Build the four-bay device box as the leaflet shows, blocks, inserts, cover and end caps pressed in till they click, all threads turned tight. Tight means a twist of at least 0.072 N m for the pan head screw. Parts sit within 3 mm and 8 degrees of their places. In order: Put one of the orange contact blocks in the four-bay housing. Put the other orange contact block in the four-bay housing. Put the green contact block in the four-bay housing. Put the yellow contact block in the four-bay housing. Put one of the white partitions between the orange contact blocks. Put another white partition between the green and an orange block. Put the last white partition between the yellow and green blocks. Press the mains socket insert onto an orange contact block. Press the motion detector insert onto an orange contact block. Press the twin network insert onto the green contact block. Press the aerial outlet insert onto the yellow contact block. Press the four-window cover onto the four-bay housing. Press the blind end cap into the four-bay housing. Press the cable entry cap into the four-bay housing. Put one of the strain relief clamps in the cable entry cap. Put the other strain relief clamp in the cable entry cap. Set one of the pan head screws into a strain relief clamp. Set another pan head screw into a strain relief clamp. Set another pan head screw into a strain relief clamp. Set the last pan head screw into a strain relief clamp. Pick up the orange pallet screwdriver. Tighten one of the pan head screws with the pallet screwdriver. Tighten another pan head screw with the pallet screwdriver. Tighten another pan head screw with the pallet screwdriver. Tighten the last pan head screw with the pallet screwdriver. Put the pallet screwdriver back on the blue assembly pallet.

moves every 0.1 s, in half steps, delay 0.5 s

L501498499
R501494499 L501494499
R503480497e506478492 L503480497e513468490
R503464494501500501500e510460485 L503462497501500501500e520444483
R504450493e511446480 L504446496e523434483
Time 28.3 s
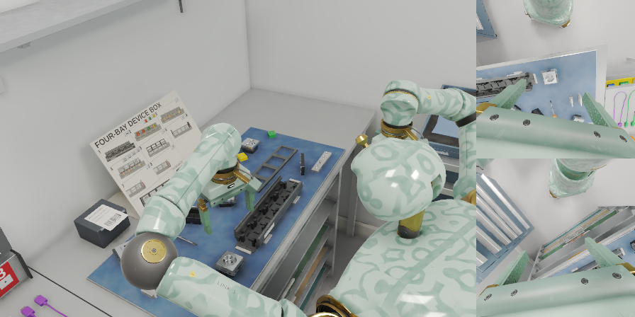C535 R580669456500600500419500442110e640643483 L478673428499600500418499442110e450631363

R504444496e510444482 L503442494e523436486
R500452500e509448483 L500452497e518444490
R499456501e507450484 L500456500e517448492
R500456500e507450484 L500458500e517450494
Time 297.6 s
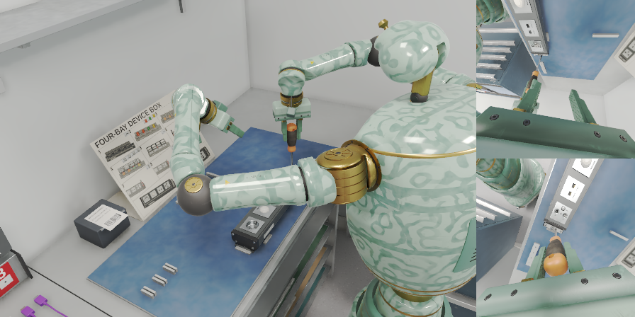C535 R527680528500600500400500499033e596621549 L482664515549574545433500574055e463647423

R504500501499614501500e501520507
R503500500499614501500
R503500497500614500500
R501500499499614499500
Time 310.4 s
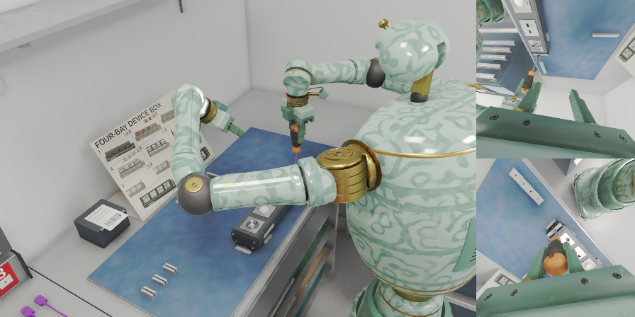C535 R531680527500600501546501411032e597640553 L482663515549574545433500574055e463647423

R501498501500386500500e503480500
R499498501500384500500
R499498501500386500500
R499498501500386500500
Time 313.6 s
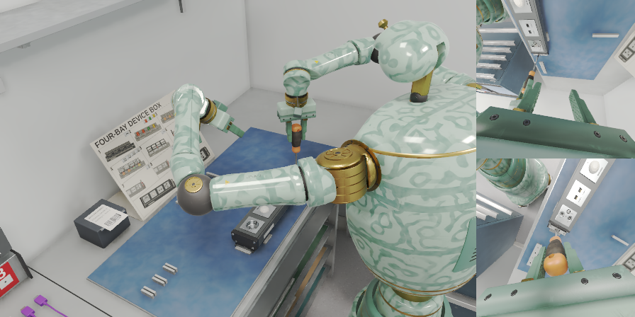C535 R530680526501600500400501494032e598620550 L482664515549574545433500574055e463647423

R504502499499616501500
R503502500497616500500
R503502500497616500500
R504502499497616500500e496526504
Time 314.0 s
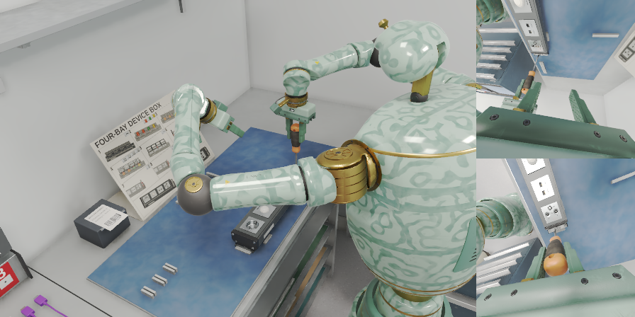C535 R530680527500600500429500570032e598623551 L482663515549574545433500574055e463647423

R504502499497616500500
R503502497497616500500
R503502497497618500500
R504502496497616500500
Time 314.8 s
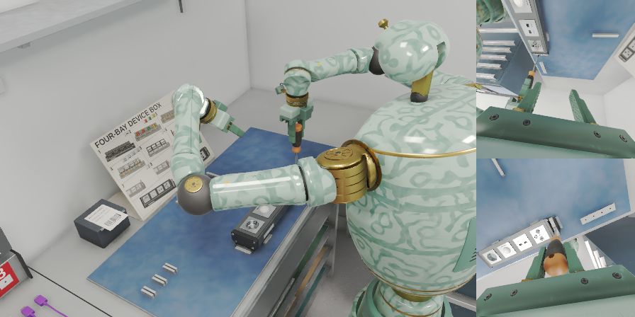C535 R531680527500600501577500564032e598629553 L482663515549574545433500574055e463647423

R501502496496616501500
R500502494497610500500
R500502494497570500500
R500502497497528500500
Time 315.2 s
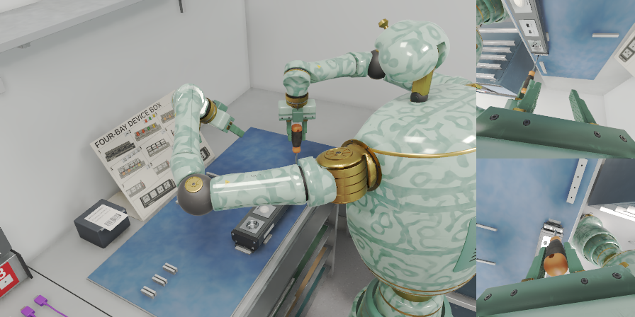C535 R531680527500600501599500485032e597633553 L482663515549574545433500574055e463647423

hold
hold
R500494497
R500490497497492500500
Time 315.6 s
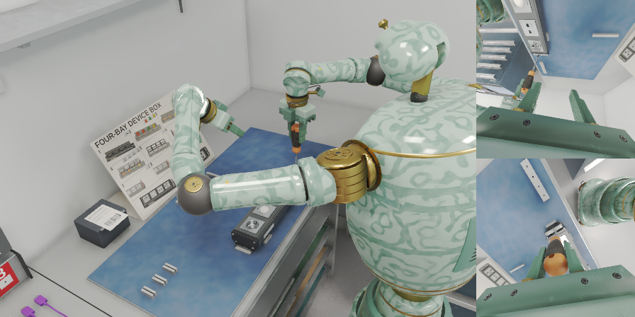C535 R531680527500600501557501418032e597639553 L482663515549574545433500574055e463647423

R500488497497452500500
R503494500499412501500
R501498501500390500500e510482504
R501498501500386500500
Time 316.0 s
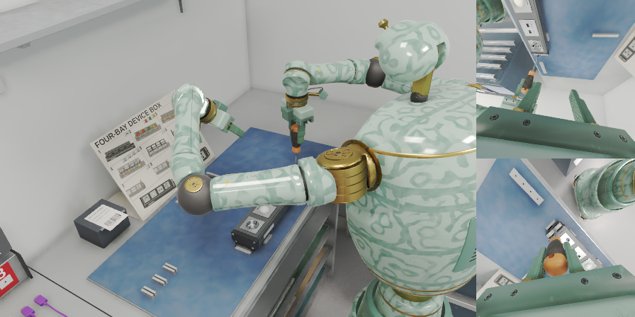C535 R531680527501600501546501411032e596639552 L482663515549574545433500574055e463647423

R501498501500386500500
R500496503500384500500
R500498500500384500500
R500498500500386500500
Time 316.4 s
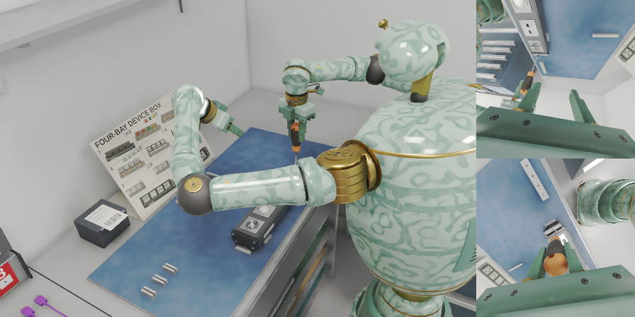C535 R531679526500600500572500431032e597636553 L482663515549574545433500574055e463647423

R499498501500384500500
R497498500500384500500e504486499
R499498499500384500500
R501498499500386500500
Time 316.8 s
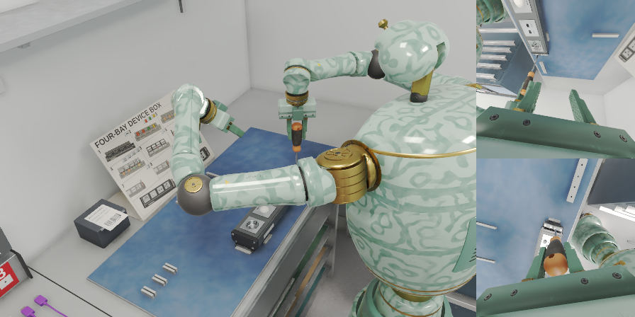C535 R531679527500600500600500507032e598632553 L482663515549574545433500574055e463647423

R500498497500386500500
R500498497500384500500
R500498497500384500500
R501498499500386500500
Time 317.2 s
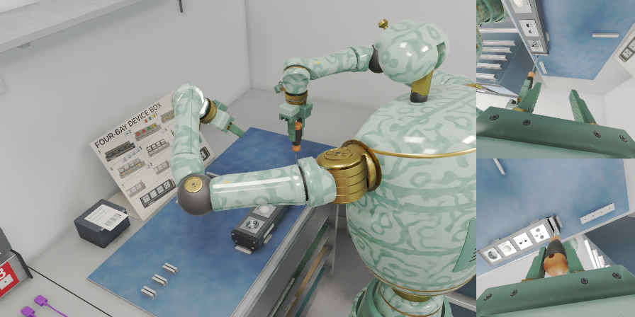C535 R531679527500600500561500579032e598627552 L482663515549574545433500574055e463647423

R501498499500386500500
R501498499500386500500e501494499
R501498499500384500500
R501498499500384500500
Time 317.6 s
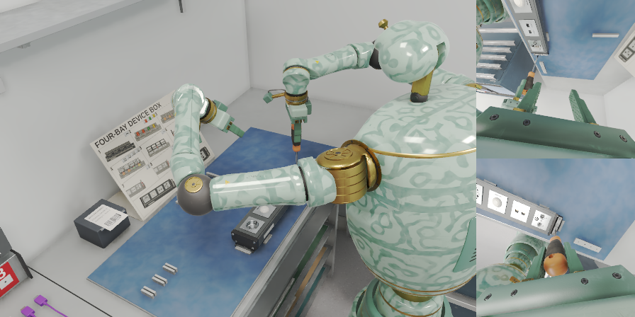C535 R530679527500600500482500598032e598623551 L482663515549574545433500574055e463647423

R501498499500384500500
R500498497501384499500
R501498496501384499500
R504500499500392500500
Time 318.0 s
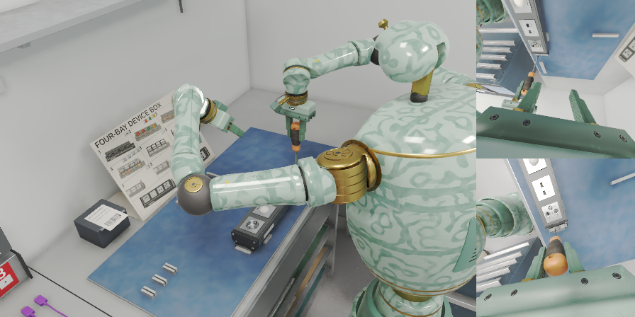C535 R530679526500600500415500553032e598621551 L482663515549574545433500574055e463647423

R503506500500432500500
R501510501500482500500
R500508500500542500500
R497504497500588500500
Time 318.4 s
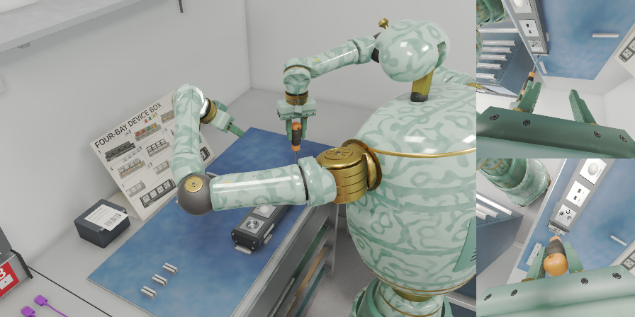C535 R530679526500600500404500473032e598618550 L482664515549574545433500574055e463647423

R500502500499612501500e499520507
R499502501499616501500
R499502501499616501500
R501502501499616501500
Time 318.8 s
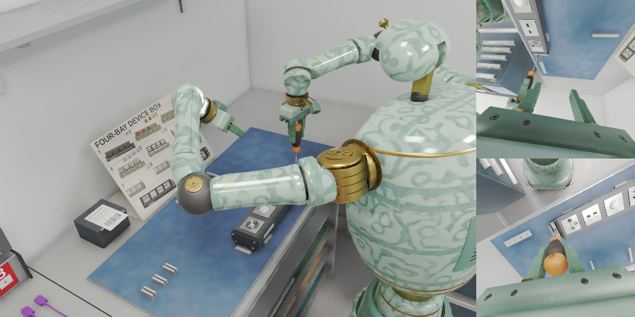C535 R531680526500600500429500430032e598617549 L482663515549574545433500574055e463647423

R504502499500616503500
R500502500500616500500
R499502501499616499500
R501502499500616500500
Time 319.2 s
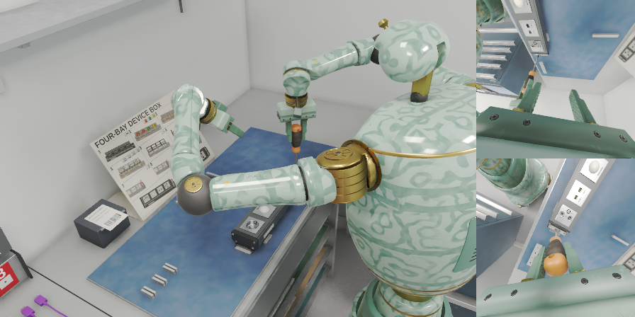C535 R530680526501600500400501494032e598620550 L482664515549574545433500574055e463647423

R506502500499616501500e503520509
R504502499499616501500
R503502500497618500500
R501502499499616499500
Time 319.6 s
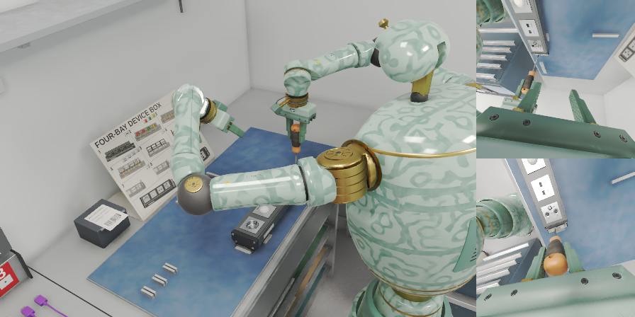C535 R530680527500600500429500570032e598622551 L482663515549574545433500574055e463647423

R504502499497614500500e500526506
R504502499497616500500
R503502497497616500500
R504502496497616500500
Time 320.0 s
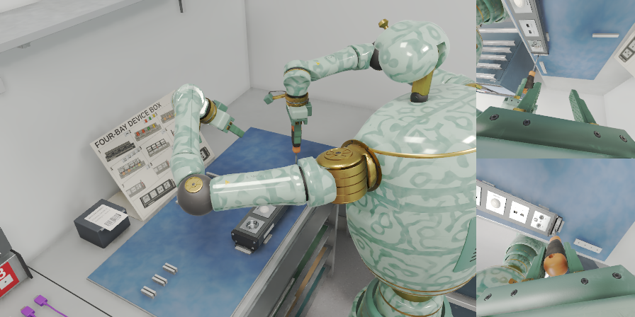C535 R531680527499600500504500600032e598625552 L482663515549574545433500574055e463647423

R504502496497616500500
R501502496497616500500e496532501
R501502496497616500500
R501502496497616500500
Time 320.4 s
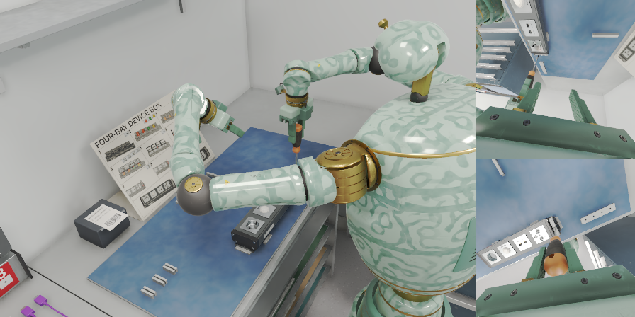C535 R531680527500600501577500564032e598629553 L482663515549574545433500574055e463647423

R501502493499616501500
R501502493499610501500
R499502496497570500500
R501502499496526501500
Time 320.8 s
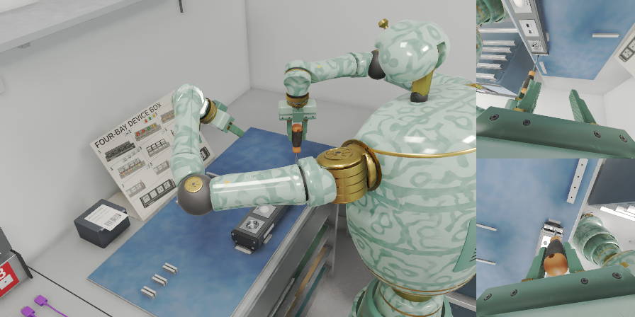C535 R531680527500600501599500485032e598634553 L482663515549574545433500574055e463647423

hold
hold
R501494496
R500488497497492500500
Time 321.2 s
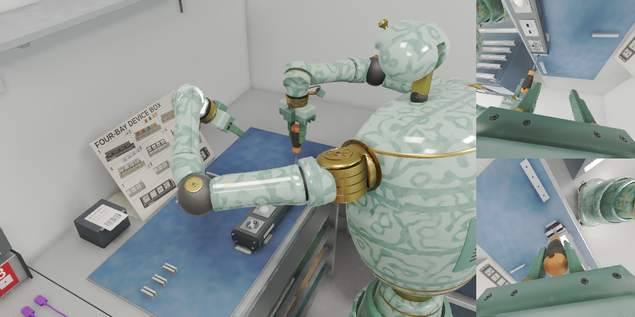C535 R531680526500600502556501417032e596639553 L482663515549574545433500574055e463647423

R501488499497452500500
R501494499500410500500
R501498501500390500500e504480501
R501498501500386500500
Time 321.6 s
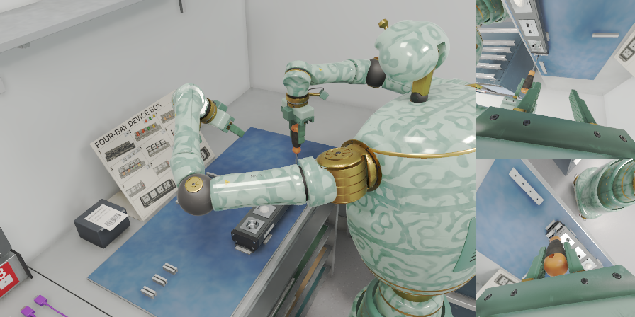C535 R531680527500600501546501411032e597640553 L483663515549574545433500574055e463647423

R501500501500384500500
R499498501500386500500
R499498501500386500500
R499498501500384500500
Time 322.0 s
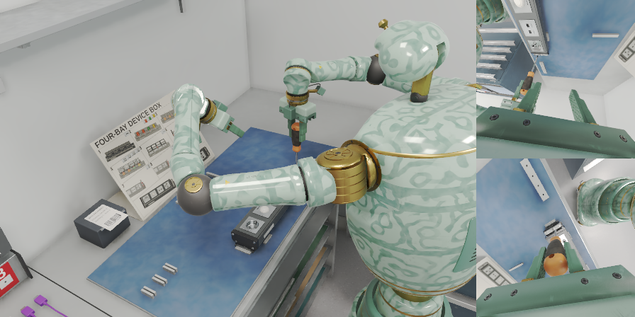C535 R531679526500600500572500431032e597637553 L482663515549574545433500574055e463647423

R501498499501384501500
R501498499501386501500e501486499
R497496500500386500500
R499498501500386500500
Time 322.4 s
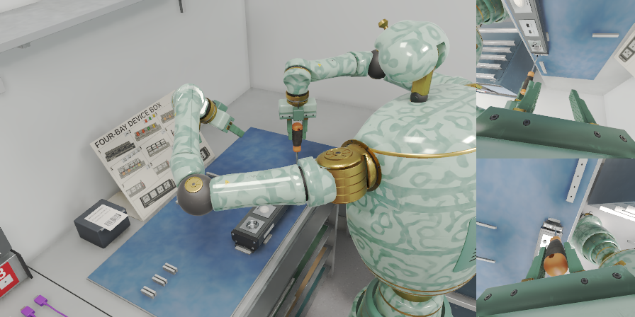C535 R531679527500600500600500507032e598632553 L482663515549574545433500574055e463647423

R499498499500384500500
R500498497500384500500
R501498499500386500500
R500498500500386500500
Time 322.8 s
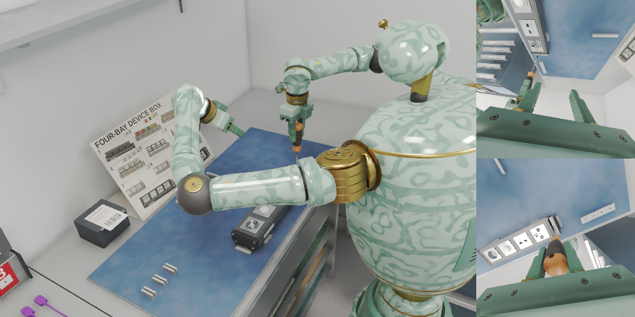C535 R531679527500600500561500579032e598627553 L482663515549574545433500574055e463647423

R499498499500384500500
R500498497500386500500e499490496
R501498496500384500500
R506498497501384501500
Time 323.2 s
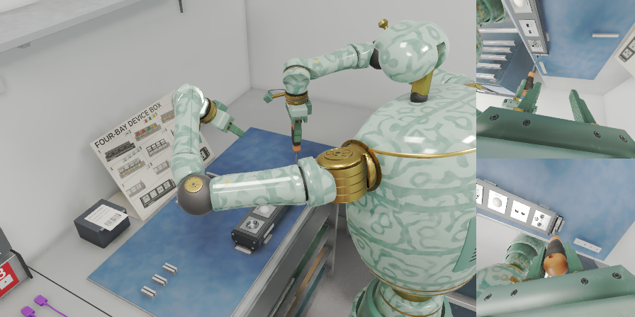C535 R531679527500600500493500600032e598624551 L482663515549574545433500574055e463647423

R504498499501384501500
R500498497501384499500
R500498497501386499500
R500500497501394499500
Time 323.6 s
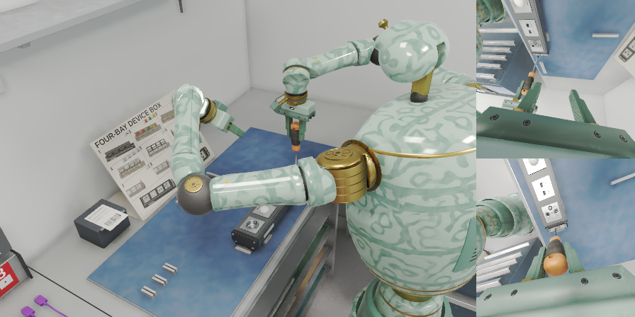C535 R530679527500600500415500553032e598621550 L482663515549574545433500574055e463647423

R503506500500430500500
R503512500500480500500e499512504
R500508500500542500500e500518506 Le500498497
R499504499499590501500
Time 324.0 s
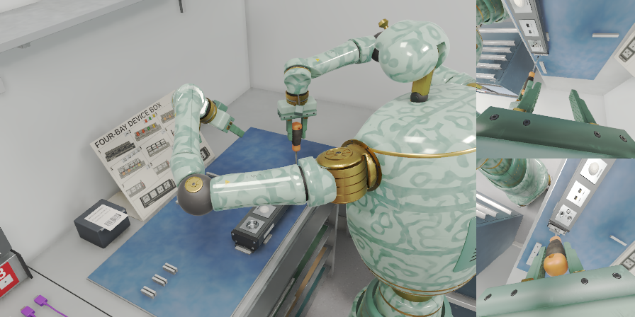C535 R531679526500600500404500472032e599618550 L482663515549574545433500574055e463647423

R499502501499612501500
R499502501499616501500
R500502500499616501500
R499502499500616500500
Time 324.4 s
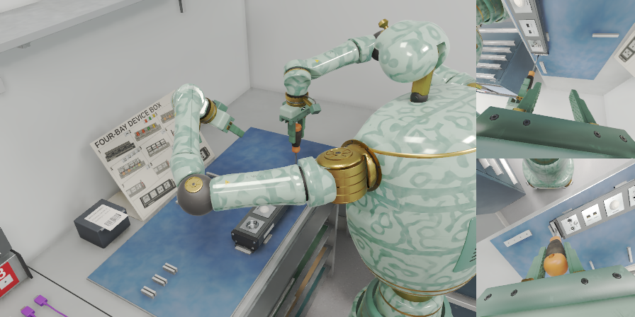C535 R531680526500600500429500430032e598618550 L482663515549574545433500574055e463647423

R500502500500614500500
R501502501499616501500
R503502503499616501500
R504502501499616501500e501518507
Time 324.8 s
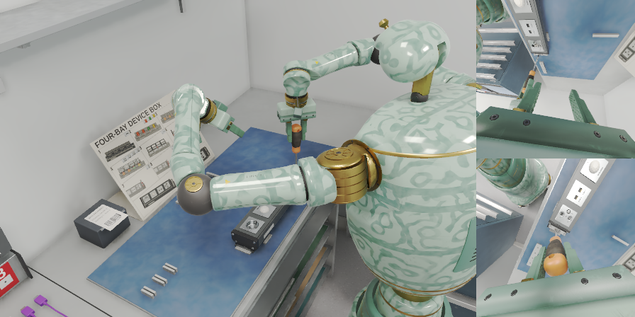C535 R530680526500600500400500494032e598620550 L483663515549574545433500574055e463646423

R503502497500614500500
R503502497500616500500
R501502499499616499500e499524504
R503502500497616500500
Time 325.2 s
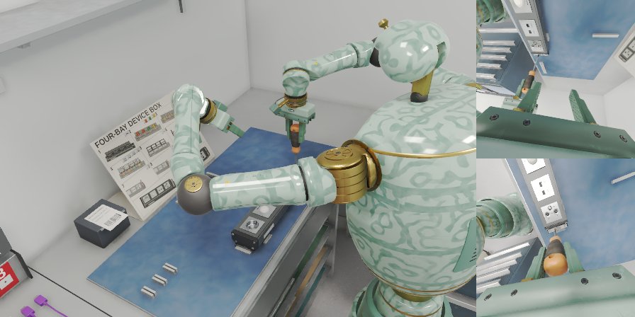C535 R530680527500600500429500570032e598622551 L482663515549574545433500574055e463646423

R504502499497614500500
R506502497499614501500
R501502496499616499500
R504502496497614500500
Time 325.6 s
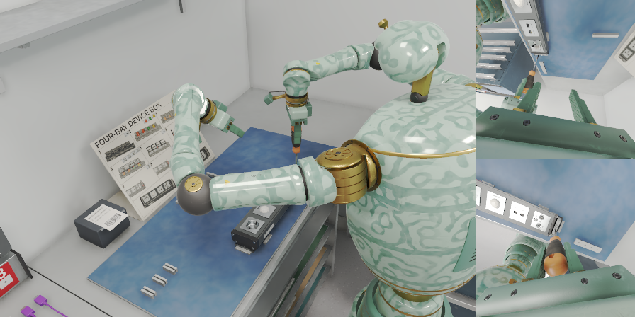C535 R530680527500600501504499600032e598625552 L482663515549574545433500574055e463646423

R503502497497614500500
R501502496497616500500e494530500
R501502496497616500500
R503502492499616501500
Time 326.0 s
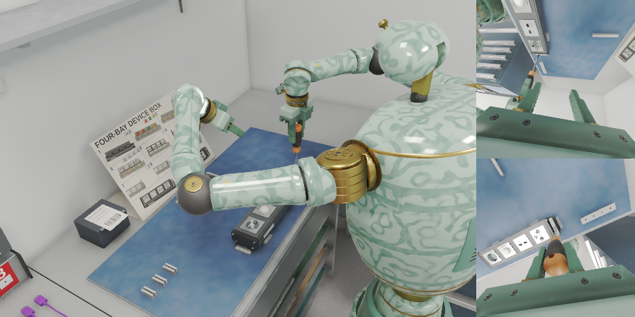C535 R531680527499600501578500563032e598630553 L482663515549574545433500574055e463646423

R501502493499614501500
R503502497496606501500
R503502497496570501500
hold
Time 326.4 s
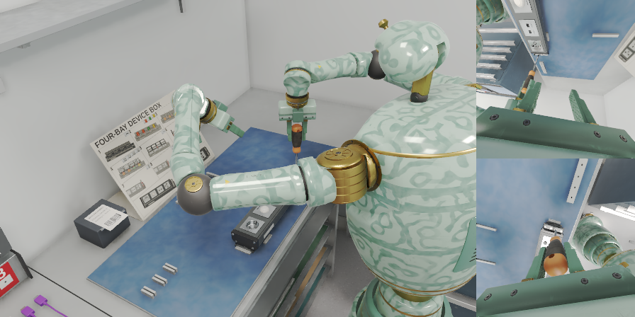C535 R531680527500600501599500485032e598634553 L482663515549574545433500574055e463646423

hold
hold
R500494497
R500488497497492500500
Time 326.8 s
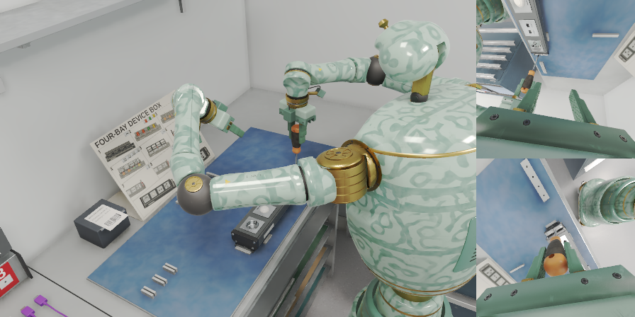C535 R531680526500600502564501423032e597639553 L482663515549574545433500574055e463646423

R501488499497454500500e500492500
R501494499500412500500
R500498500501388499500
R500498503500384500500
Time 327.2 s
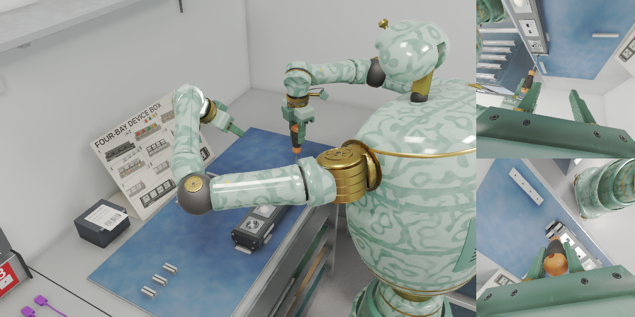C535 R531680527500600501546501411032e597639553 L482663515549574545433500574055e463646423

R499498501500384500500
R500498500500386500500
R500498500500384500500
R499498501500384500500e501486499
